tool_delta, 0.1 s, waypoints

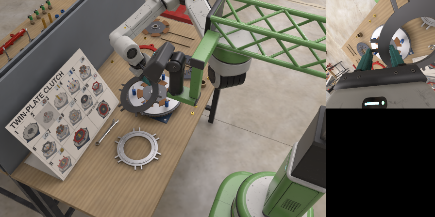R -45 993 951, 40 90 19, -68 43 -60, 49. Base. Camera 1250, 0 79 62, 100 0 0

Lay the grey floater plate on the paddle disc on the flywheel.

R473433525502513523490 B500500500
